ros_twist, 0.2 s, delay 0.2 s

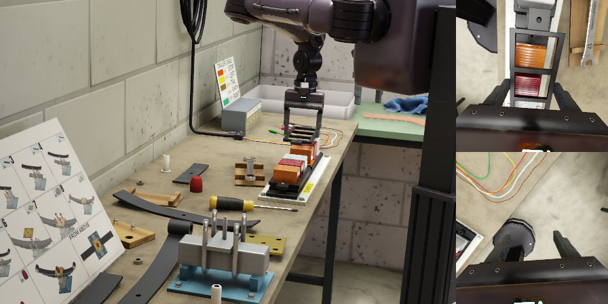R 393 -358 167, -1 0 -100, -23 -97 0, 79. L 371 -2 113, 0 1 -100, 85 53 0, 80. Base. Camera -994 1698 609, 68 -69 -25, -71 -71 5

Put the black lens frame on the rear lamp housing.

right_twist: {linear: {x: -0.001, y: 0.002, z: 0.001}, angular: {x: 0.00, y: 0.00, z: 0.00}}
right_gripper: {position: 0.079}
left_twist: {linear: {x: -0.002, y: -0.012, z: -0.007}, angular: {x: 0.00, y: 0.01, z: -0.02}}
left_gripper: {position: 0.077}
cmd_vel: {linear: {x: 0.000, y: 0.000}, angular: {z: 0.00}}
